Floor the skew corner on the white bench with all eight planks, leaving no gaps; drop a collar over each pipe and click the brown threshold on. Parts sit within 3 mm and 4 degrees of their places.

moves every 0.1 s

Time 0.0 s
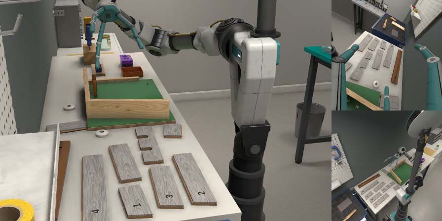C523 R459576556513556418401503486175t500404700i583548700m417548700e496596659

R501499499
R503499498t500506500i495497500m505497500
R506499496t500512500i490494500m510494500
R507499495t500512500i490494500m510494500
Rt500511500i491495500m509495500
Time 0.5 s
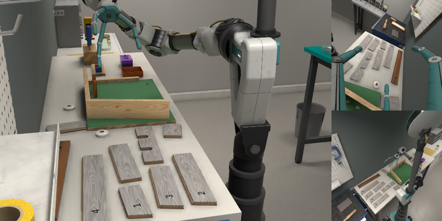C523 R460576555513556418401504486160t500414700i575543700m425543700e497596659

Rt500511500i490495500m510495500
Rt500511500i491495500m509495500
Rt500511500i491495500m509495500
Rt500511500i491494500m509494500
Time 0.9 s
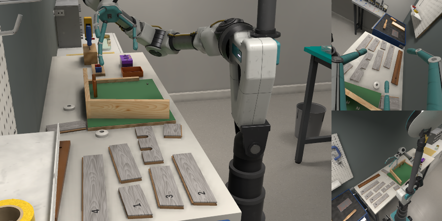C523 R460576555513556418401504486129t500430700i562536700m438536700e497596659

Rt500511500i491494500m509494500
R502498498t500511500i490494500m510494500
R502498497t500503500i496498500m504498500
R503497497t500517499i479488499m521488499
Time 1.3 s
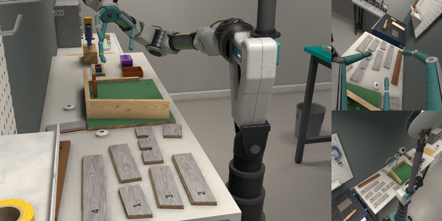C523 R460576554513556418401504486103t500443700i551529700m449529700e497596659

R502498498t500503500i497499500m503499500
Rt500511499i486492499m514492499
Rt500493500i507504500m493504500
hold
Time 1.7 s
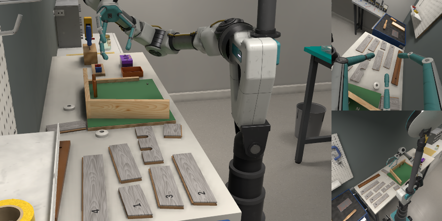C523 R461576554513556418401504486078t500452699i538522699m462522699e496596659

hold
Ri503502500m497502500
B498500505
B491500519
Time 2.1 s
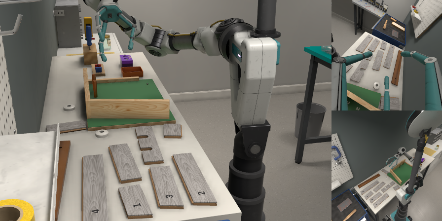C523 R461576554514556418401504486096t500445699i547527700m453527700e496596659

B483499537
B476498552
B471497562
B469497567
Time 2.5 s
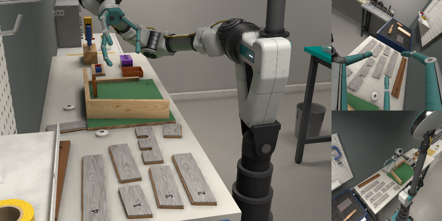C523 R467576542523556420403504475096t500445699i547527700m453527700e490596649

B470497565
B475498556
B481498542
B489499524
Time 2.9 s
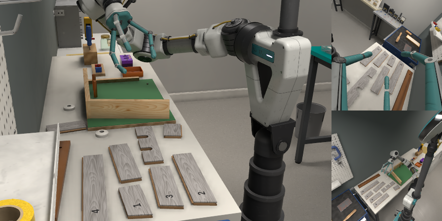C523 R481576525537556426410504458096t500445699i547527700m453527700e484596636

hold
hold
hold
hold
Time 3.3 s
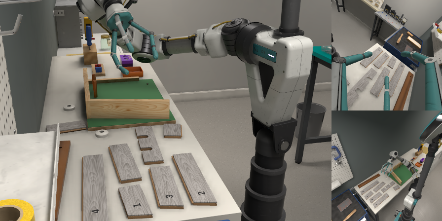C523 R482576524538556426410504456096t500445699i547527700m453527700e484596635

hold
R502496499
R502490499e500500494
R502480500e500495489
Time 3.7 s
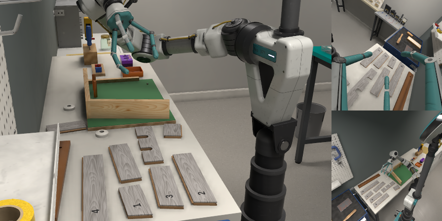C523 R482576524538556426410504456096t500445699i547527700m453527700e484596634

R503471499e500489486
R502467499e500482488
R502469499e501481491
R501472499e501480493
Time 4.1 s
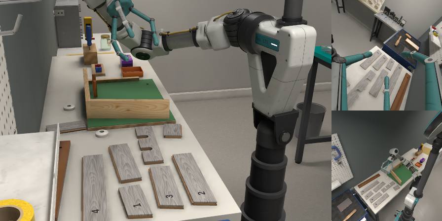C523 R483565524538556426410503456096t500445699i547527700m453527700e483591629

R501476499e502483495
R501482499e504487497
R501491499e504494498
hold
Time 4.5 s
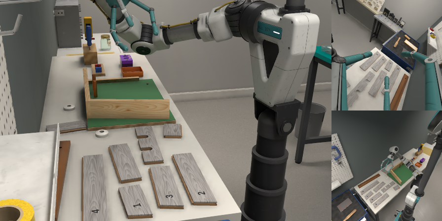C523 R482558524538556426410504456096t500445699i547527700m453527700e484585627

hold
hold
hold
hold
hold
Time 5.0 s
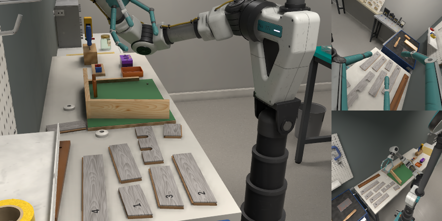C523 R482558524538556426410504456096t500445699i547527700m453527700e484586627

R502500499501501499500
R502501498502502498500
R503503496504503496500
R504505495506505495500
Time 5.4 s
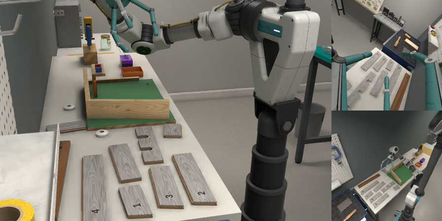C523 R482559524538557427409508459096t500445699i547527700m453527700e484585627

R505508493508507493500
R505510493510509491500
R506513492512511489500
R506515491514512488500
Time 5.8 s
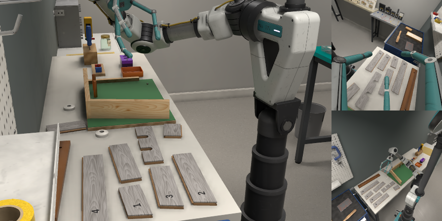C523 R483563522537561430407520468096t500445699i547527700m453527700e483584627

R507517490516514487500
R508519490517517486500e498497498
R508521490518519485500
R509524490519521484500
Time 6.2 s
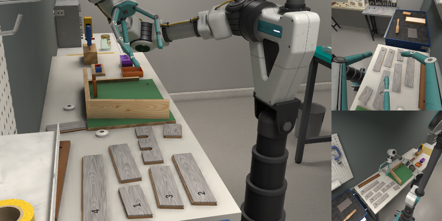C523 R486572519535569436409542496096t500445699i547527700m453527700e482583625

R508525491520523484500
R509527491521525484500
R509528493522527484500
R509530494523529484500
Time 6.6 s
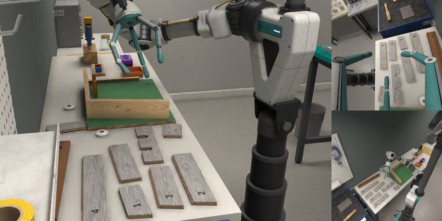C523 R488582517531577445424555534096t500445699i547527700m453527700e481580624

R508531495523531484500
R508531496523533485500e498491502
R509532497522535486500e499490503
R508532499522536488500e499491504
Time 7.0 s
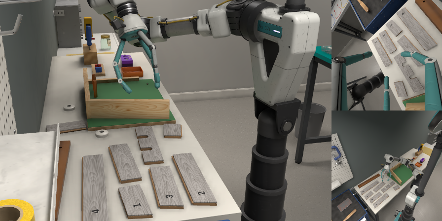C523 R489592516527585455450553569096t500445699i547527700m453527700e480577623

R508532501521537489500e499492502
R507532503521537490500e499493502
R506532504520538491500e499493503
R506531506519538492500e499491502
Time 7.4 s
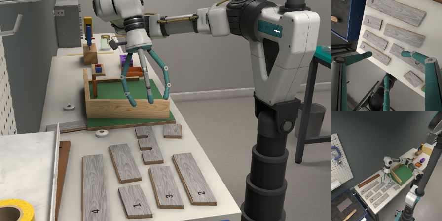C523 R491606518520592468499533594096t500445699i547527700m453527700e480575623

R506531507518538494500e499491502
R506530509517538495500e499491501
R505528509516537496500e499492502
R504527510514537497500e500493502
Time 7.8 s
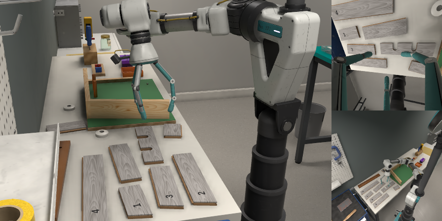C523 R492617522514597479543513589096t500445699i547527700m453527700e479571622

R504525511513535499500e500493503
R504524512512534500500e500493503
R503521512511532501500e500494502
R503520511510531501500e500495502
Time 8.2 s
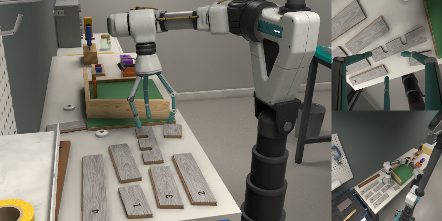C523 R493626527508599488575502566096t500445699i547527700m453527700e478569622

R502518510508529501500e500493503
R502516510507526501500e500493503
R502514510506523502500e501496503
R502512510506521502500e501498503
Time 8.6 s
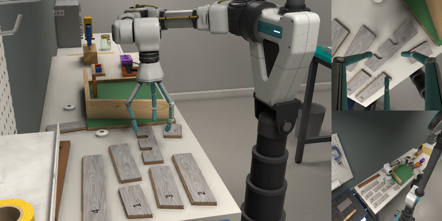C523 R492631531504600495591499540096t500445699i547527700m453527700e478567622

R502511508505518502500e501498503
R502510507504516502500e500496503
R501507505503513502500
R502505504502510502500
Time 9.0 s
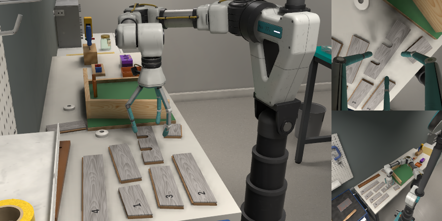C523 R492635534501600499597499522096t500445699i547527700m453527700e478566622

R502502503502506501500
R502501502501503501500
hold
R501499499500501500500
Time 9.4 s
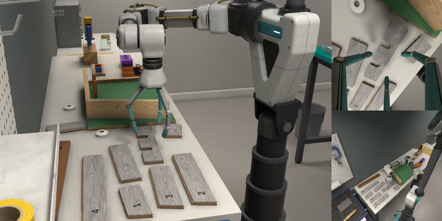C523 R492636535500600500598500518096t500445699i547527700m453527700e478566622

R501499499
hold
hold
R501509500
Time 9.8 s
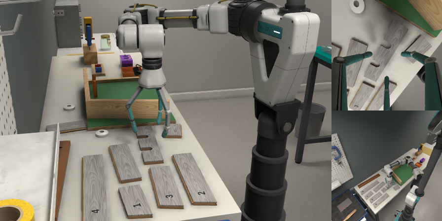C523 R492636535500600500598500518096t500445699i547527700m453527700e478566622

R500519500
R500526500
R500526500
R501522499
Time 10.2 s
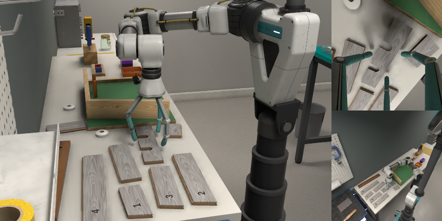C523 R492644535500600500598500518096t500445699i547527700m453527700e478570622

R501518499
R501510499500499501500
hold
hold
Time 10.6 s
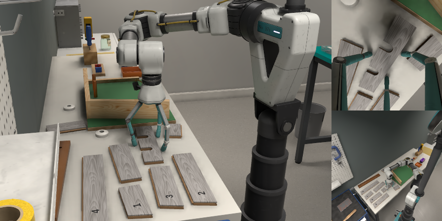C523 R492648535500600500598500519096t500445699i547527700m453527700e479572622

Rt500503500i498499500m502499500
Rt500509500i493496500m507496500
Rt500512500i490494500m510494500
Rt500511500i490494500m510494500
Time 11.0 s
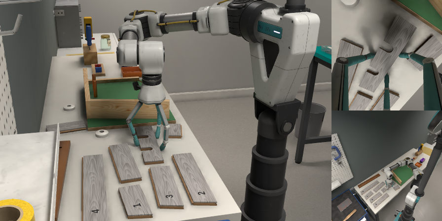C523 R492648535500600500598500519078t500455700i539523700m461523700e479572622

Rt500503499i496498499m504498499
Rt500506499i493495499m507495499
Rt500508499i491494498m509494498
R501497500t500512499i489492498m511492498
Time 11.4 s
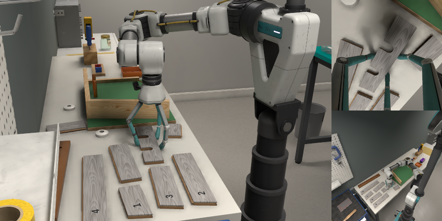C523 R492648535500600500598500519070t500455699i533522699m467522699e479572622

R501494500t500513498i490492498m510492498
R501489499t500514499i493492499m507492499
R502485499t500513499i495492499m505491499e500490502
R502482499
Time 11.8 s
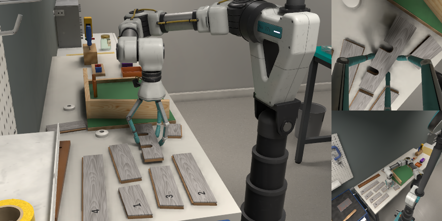C523 R492645535500600500598500519066t500456699i530522699m470522699e479571622

R502480499i497491499m504491499
R502485500
hold
Ri497491499m503490499
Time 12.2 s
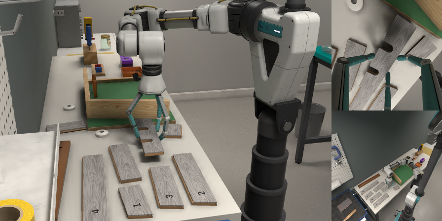C523 R492641535500600500598500519066t500455699i530521699m470521699e478568622

hold
R501499499
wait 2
R501487500i498490499m502490499
R500474502
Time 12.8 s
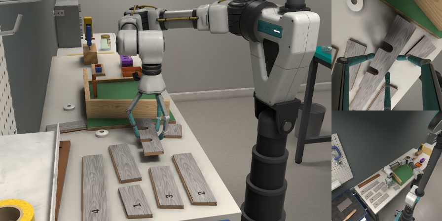C523 R492639535500600500598500519066t500455700i530521699m470521699e478567622

R498455506
R496446513i494493499m506493499
R490449529
R483462546
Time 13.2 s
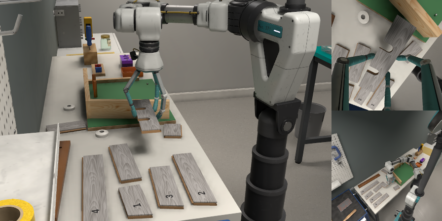C523 R489623541500600500598500519066t500455700i529521699m471521699e479560627

R478479560
R475491567
R475497569e544497566
R475499569501499500500e546496560
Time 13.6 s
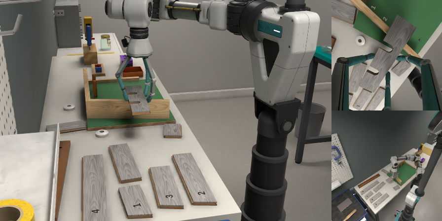C523 R481620561500600499598500519065t500455700i529521699m471521699e491558649

R475498568e547495553
R475498567i496491498m504491498
R474498567
R474498568501500500500
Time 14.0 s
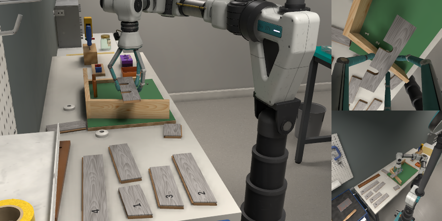C523 R471619588500600500598500520065t500455700i529521698m471521698e507557666

R475498569i495493499m505493499
R475498568
R475498568
R474498568501499500500
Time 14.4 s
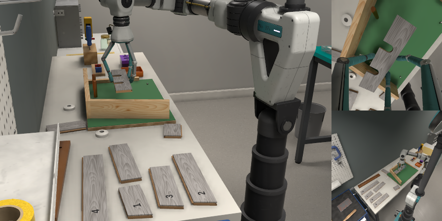C523 R463619609501600500598499520065t500455700i529521698m471521699e521557675

R474498568
R474499568
R474503566
R474511561
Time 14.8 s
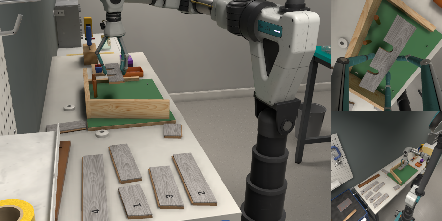C523 R452620636502600500598498521065t500455700i528521698m472521699e528556679

R476527543
R480542522
R486544505
R491536499
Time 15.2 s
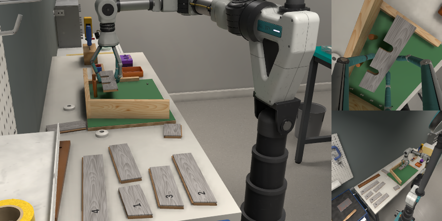C523 R445634644502600501598498521065t500455700i528521698m472521699e527557679

R496519498
hold
R501500498
hold
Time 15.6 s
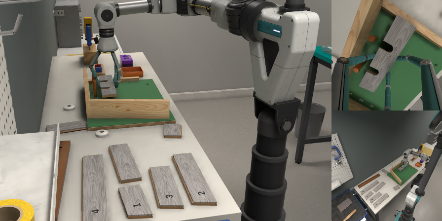C523 R444638644501600501598499520065t500455700i528521698m472521699e526558678

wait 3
R501497499
hold
hold
R501502499
R500507499500499501500i496492499m504491499
R500512500
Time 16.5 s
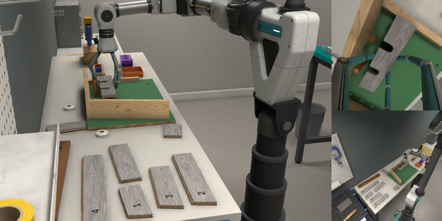C523 R444639644501600501598499521065t500455700i528521698m472521699e526558678

R499512501
R500511502
R501509502t500510499i497494499m503494499
R501506502t500503500i499498500m501498500
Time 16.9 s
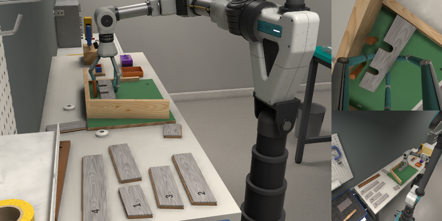C523 R443643645500600501598499521065t500455700i529521698m471521699e526559678

Rt500499500i501500500m499500500
Rt500499500i501501500m499501500
R502498499t500499500i502501500m498501500
Rt500498500i503501500m498501500
Rt500495500i507503500m493503500
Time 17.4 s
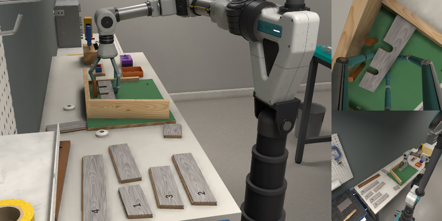C523 R443644645500600501598500521070t500452700i531523699m469523699e526559678

Rt500492500i512504501m488504501
Rt500495500i511503501m489503501
Rt500499499i507501500m493501500
R502498499499500501500t500503500i503499500
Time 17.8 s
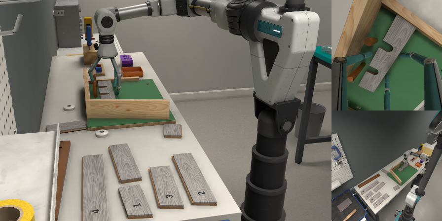C523 R443644645500600501598500521091t500446700i543526699m457526700e526559678

R505496500498500508500t500503500m499499500
R508494501496500517500t500503500i498498500m502498500
R512493502494500524500i497498500m503498500
R513493502493500527500t500507499i491495499m509495499e565491522
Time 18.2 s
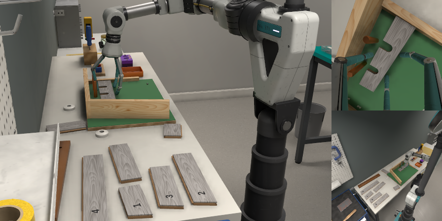C523 R444643645485599497597515521086t500449699i542524699m458525699e536555682

R512495502493500526500t500505500i497498500m503498500e561496517
R509497500494500524500t500504500i496498500m504497500
R506498500494500523500t500508499i490495499m509494499
R504499499495500522500t500504500i498499500m502499500
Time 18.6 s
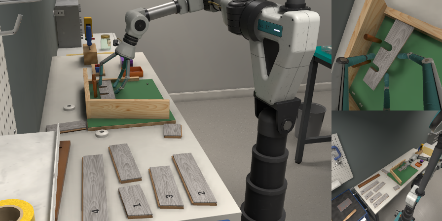C523 R445641646456589491587545519069t500457699i535520699m466520699e556554687

R498499498495500520500t500505500i496497500m504498500
R493499496496500517500t500500501i503501501m497502501
R489500496497500514500
R488500496498500512500t500500501i501501500m499500500
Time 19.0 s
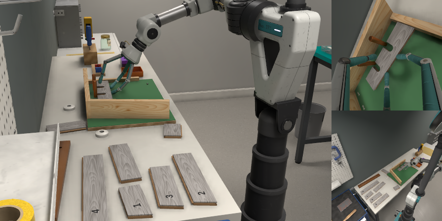C523 R442641645438577487576563516066t500460699i534520699m466520699e564553688

R488500496498500511500
R488499495497500511500
R488500495497500510500i500499500
R489500495498500509500
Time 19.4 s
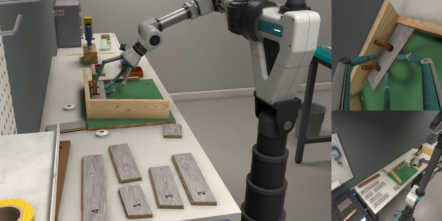C523 R437640644429568484567573514066t500461700i534520699m466520699e564555688

R493500496499500506500
hold
Ri499498501
R499499497500500501500m501498501
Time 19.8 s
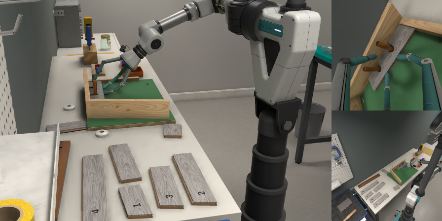C523 R435640644425565484563576513067t500461700i534521699m466521699e564556688

Ri499497501m501497501
hold
Ri499496500m501496500
R500499497
R507497499i499496500
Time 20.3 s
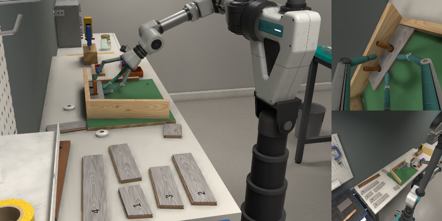C523 R435640644425564484563577513066t500461700i534521700m467521700e564556688

R514491500i500496500m500496500
R515473498501500500500e520494500
R511455493502500500500t500498500i501501500m498501500e521496500
R505443477503500500500i501503500m498503500
